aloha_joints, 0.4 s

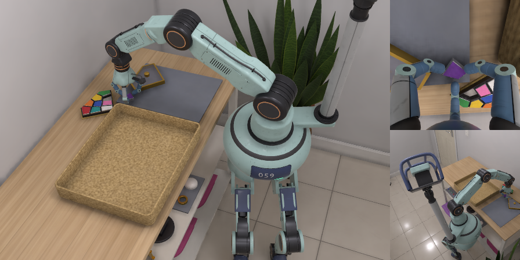R joints 117 57 73 12 55 -65, -322 -553 19, 0 0 -100, 52 -86 0, 40, tips 0 -29 132, 24 13 132, -24 14 132. Torso joints 183. Base. Camera 1107 -228 1241, -71 -3 -71, 0 100 -4
[2.046, 0.991, 1.282, 0.202, 0.966, -1.142, 0.28, 0.000, -0.029, 0.132, 0.024, 0.013, 0.132, -0.024, 0.014, 0.132, 0.183, 0.000, 0.000, 0.000]

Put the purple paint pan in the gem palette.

[2.047, 1.003, 1.273, 0.207, 0.970, -1.146, 0.21, 0.000, -0.024, 0.132, 0.019, 0.011, 0.132, -0.019, 0.011, 0.132, 0.183, 0.000, 0.000, 0.000]
